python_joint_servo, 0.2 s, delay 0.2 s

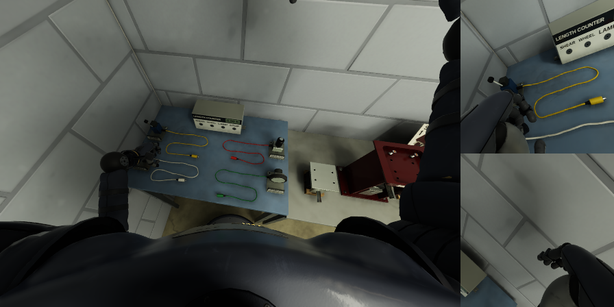R joints 106 28 -65 83 -110 102 -131, 598 -128 621, 0 0 -100, 100 0 0, 96, tips 15 -12 123, 21 106 124, 4 106 125, -13 107 122, -28 104 102. L joints -13 15 16 114 30 -68 -1, 429 323 111, 2 -19 -98, -100 -9 -1, 16, tips 17 -25 106, 17 -69 108, 6 -43 74, -10 -40 66, -22 -39 60. Torso joints 851. Base. Head 0 62. Camera 116 0 743, 47 0 -88, 0 -100 0
right.servo_j([1.853, 0.482, -1.136, 1.450, -1.927, 1.777, -2.281])
right.gripper.move(0.096)
right.move_thumb(0.015, -0.012, 0.123)
right.move_index(0.021, 0.106, 0.124)
right.move_middle(0.004, 0.106, 0.125)
right.move_ring(-0.013, 0.107, 0.122)
right.move_little(-0.028, 0.104, 0.102)
left.servo_j([-0.224, 0.257, 0.287, 1.994, 0.528, -1.185, -0.015])
left.gripper.move(0.016)
left.move_thumb(0.017, -0.025, 0.106)
left.move_index(0.017, -0.069, 0.108)
left.move_middle(0.006, -0.043, 0.074)
left.move_ring(-0.010, -0.040, 0.066)
left.move_little(-0.022, -0.039, 0.060)
torso.move(0.851)
base.move(0.000, 0.000, 0.000)
head.move(-0.001, 1.080)

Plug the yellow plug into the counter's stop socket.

right.servo_j([1.854, 0.480, -1.137, 1.448, -1.928, 1.777, -2.281])
left.servo_j([-0.224, 0.258, 0.288, 1.992, 0.529, -1.183, -0.016])
left.move_index(0.017, -0.068, 0.108)
left.move_middle(0.006, -0.044, 0.075)
left.move_ring(-0.010, -0.040, 0.067)
left.move_little(-0.021, -0.038, 0.060)
base.move(0.000, 0.000, -0.198)
head.move(0.002, 1.077)
